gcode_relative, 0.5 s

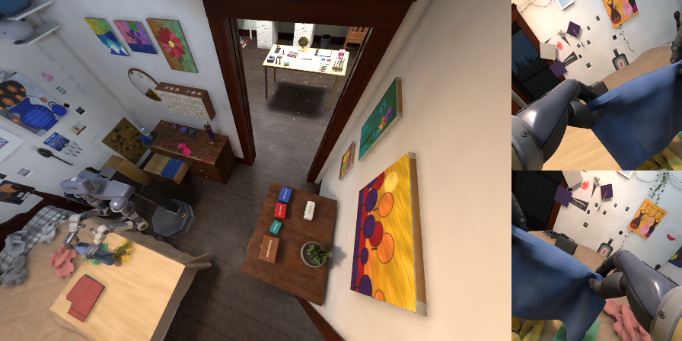R 501 -94 336, 52 21 -83, 85 0 53, 1, tips 20 43 123, 16 61 126, 4 58 124, -12 53 121, -28 54 109. L 502 96 337, 52 -21 -83, -85 0 -53, 2, tips 18 -43 122, 24 -61 126, 5 -59 126, -13 -53 122, -27 -54 109. Base. Camera 92 1488 1782, -43 -22 -88, -32 95 -8

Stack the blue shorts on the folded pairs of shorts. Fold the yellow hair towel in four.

T1 G91 G1 X-0.8 Y1.9 Z0.5 A0.0 B0.0 C0.0 S0.0
T2 G91 G1 X-1.0 Y2.0 Z0.3 A0.0 B0.0 C0.0 S0.0
M100 (base) 1.5 -2.0 0.0
